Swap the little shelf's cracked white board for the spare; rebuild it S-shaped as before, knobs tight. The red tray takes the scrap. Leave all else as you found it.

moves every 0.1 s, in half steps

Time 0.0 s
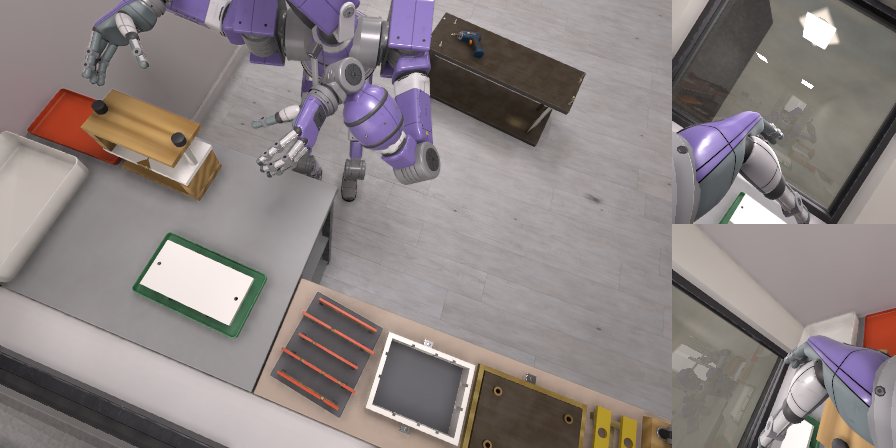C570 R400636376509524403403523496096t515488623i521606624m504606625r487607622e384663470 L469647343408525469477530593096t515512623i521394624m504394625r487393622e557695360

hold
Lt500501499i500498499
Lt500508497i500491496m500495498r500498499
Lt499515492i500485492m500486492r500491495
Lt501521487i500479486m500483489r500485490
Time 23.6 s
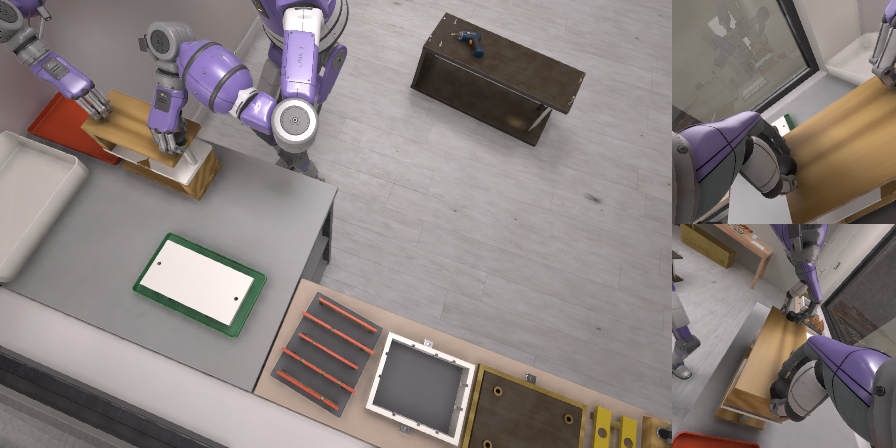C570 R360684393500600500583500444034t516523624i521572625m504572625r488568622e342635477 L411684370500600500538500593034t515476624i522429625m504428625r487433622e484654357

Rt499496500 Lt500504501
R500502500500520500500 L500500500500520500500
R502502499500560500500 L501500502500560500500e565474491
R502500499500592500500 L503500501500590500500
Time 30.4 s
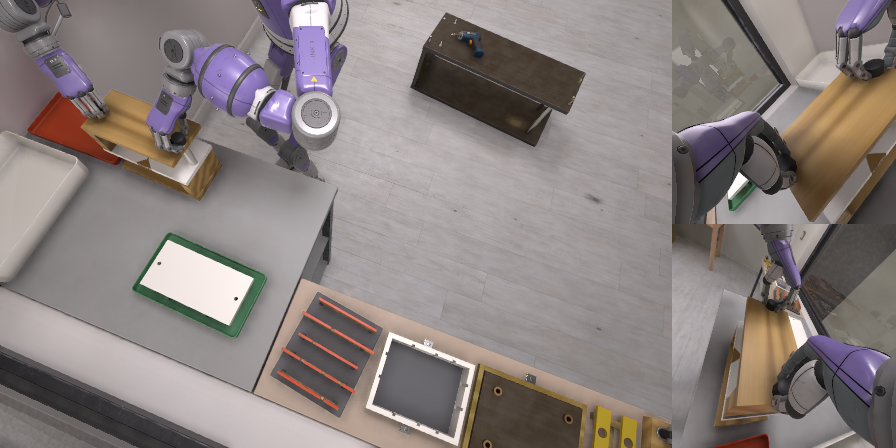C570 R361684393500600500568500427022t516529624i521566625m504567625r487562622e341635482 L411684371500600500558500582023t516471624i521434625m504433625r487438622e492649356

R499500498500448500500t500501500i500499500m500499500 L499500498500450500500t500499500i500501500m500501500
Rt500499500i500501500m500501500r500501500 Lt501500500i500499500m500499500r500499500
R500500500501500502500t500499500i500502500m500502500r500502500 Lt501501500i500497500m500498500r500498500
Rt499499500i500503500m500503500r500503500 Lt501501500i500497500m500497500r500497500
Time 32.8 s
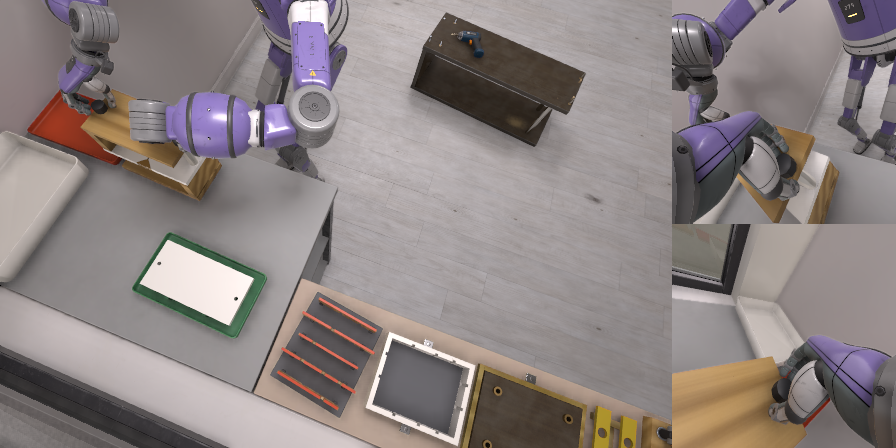C570 R361684392500600499403500477042t515518624i521576625m504575625r487576622e347634463 L413684370500600500543500410043t515482624i521424625m504425626r487424622e492643354

Rt500512500i500489500m500488500r500487500e510476477 Lt500488500i500512500m500513500r500513500
Rt500511500i500489500m500493500r500492500 Lt500489500i500511500m500506500r500508500
R501500502500488500500t500503500i500496500m500494500r500494500e495482509 L500500500498486501500t500497500i500505500m500501499r500506500
R501502502500450500500t500500499i500501500m500498499r500496500 L500500500500446500500t501498499i499502499m501504498r500505500e548490503
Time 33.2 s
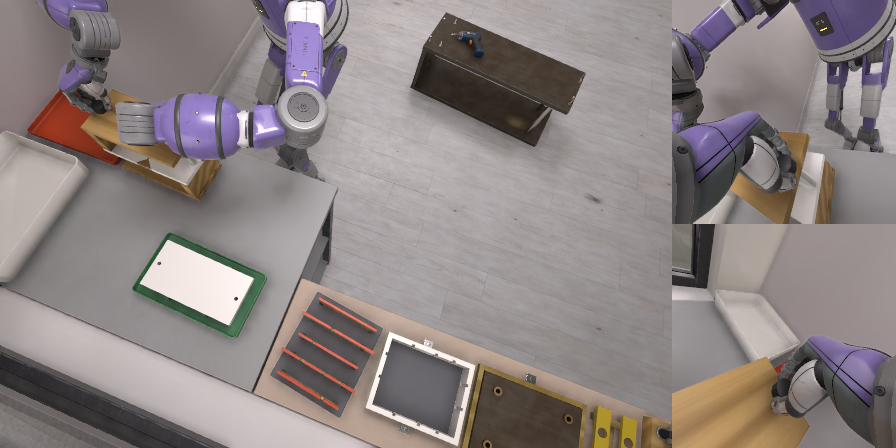C570 R361684392500600500401500486025t515527625i521566625m504567626r487565622e348630461 L413684370500600500534500406025t515473625i522434626m504433626r487435622e489643354

R503502503502410499500t500508498i500497499m500496499 L500500500500408500500t501490497i499505498m501506498
R504500505502388499500t501516496i500492498m500495498 L501500502500390500500t502484495i499509497m500508498
R503502503500388500500t501520494i500489497m500493497 L499500503500388500500t501482494i499511496m500509497
R501500504499392498500t500518494 L498500501500392500500i499512497m500509497r500501500
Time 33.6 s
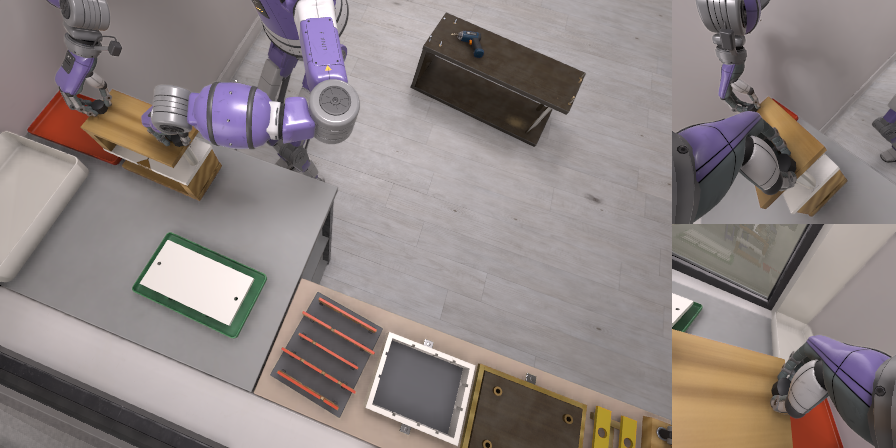C570 R361684392500600501433500426023t516529624i521566625m503567626r487562622e342628477 L412684370501600500587499450023t515471624i521434625m504433626r487439622e505640355

R501500504499396498500t500518494i500488497m501491497r500498500 L498500501500396500500t501483495
R499502503499400498500 L498500501499402503500
R499502503499408498500t500517495 L497500499499408503500
R499500503499412498500 L499500498500410500500
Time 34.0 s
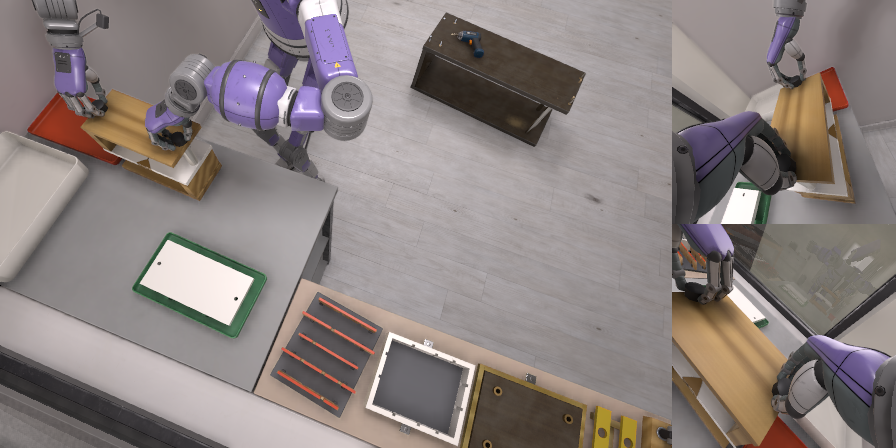C570 R361684393500600500497500400022t516529624i522565625m504567626r487560622e339628488 L412684371500600500599500517023t515471624i521435625m504434626r487440622e509640356

R499500503499414498500 L499500498500412500500
R498500501500414500500 L499500498500412500500
R498500501500408500500e508544460 L499500498500408500500
R496502501502396499500 L499500496500398500500e395526494
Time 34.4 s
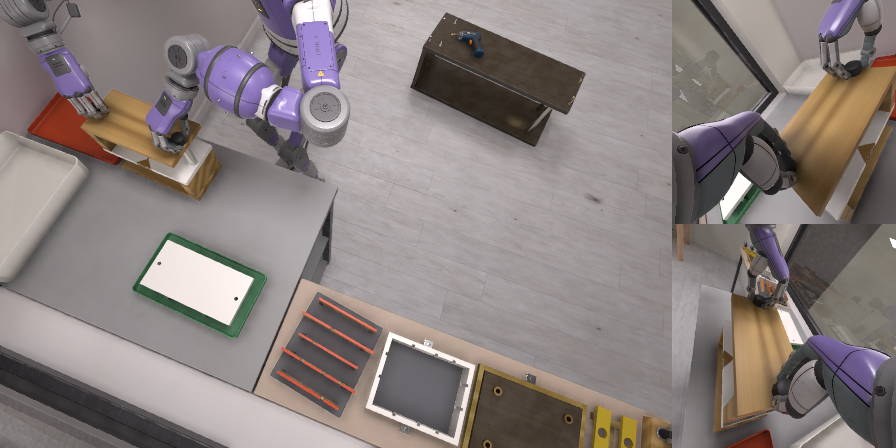C570 R361684393500600500554500416022t516529624i522565625m504566626r487560622e340633485 L412684371500600500570500571023t516471624i521435626m504434626r487440622e497645355

R498500501500412500500t500510498i499495499m500495499 L499500496500414500500t500491498i500506499m500504499
R500500500500452500500t500501500i500501500m500501500 L499500498499452498500t499500500i500499500m500500501
Rt500499500r500501500 Lt500501500m500499500r500499500
R500502500t500499500i500502500m500502500r500502500 L502500499499502498500i500497500m500498500r500498500
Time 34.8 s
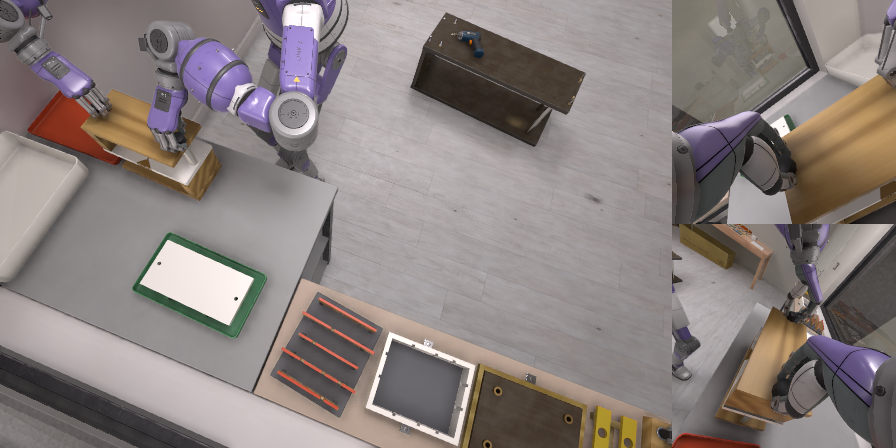C570 R361684393500600500582500443025t516527625i522566626m504568626r487560622e342636477 L411684370500600500538500593026t515473624i521434626m503433626r487440622e485648355

R500502500501526502500t500499500i500502500m500502500r500503500 L502502499500526500500t501501500i500498500m500498499r500497500
R501502497501566502500t500498500i500503500m500503500r500504500 L503502501500566500500t500502500i500497500m500497500r500496500
R502498499500594500500t499492500i500508500m500508500r500512500 L505500502500592500500t500509500i500492500m500492500r500488500e600470502
R504498499498596501500i500508500m500509500r500514500 L504498500500598500500t499510500r500488500
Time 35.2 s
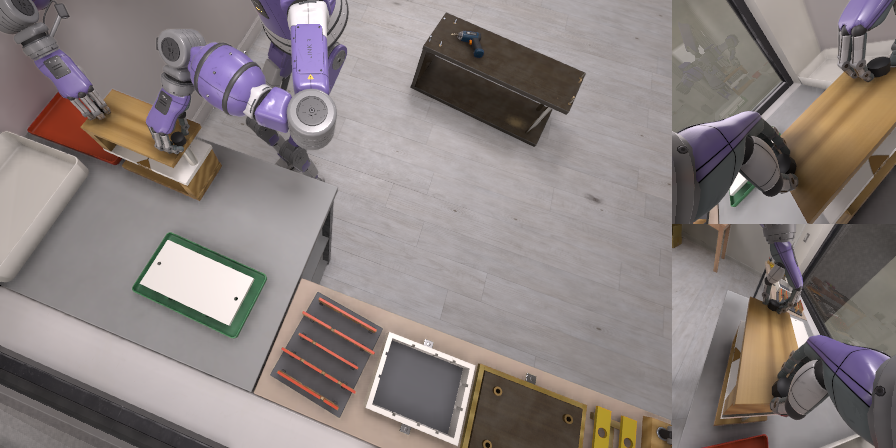C570 R361684393500600501556501417031t516524625i522570626m504571626r487565622e340635485 L412684370501600500569500572032t516476624i521430626m503429626r487435622e496645355

R504500499498592501500m500507499 L503498501503594501500t499507500r500489500
R503500497500590500500t500497500m500502499 L502500499503592501500t500502500
R501500497499592498500i499500500m500499500 L502500499501594502500m501500499
R500500496497596499500 L502498499501596502500t500499500
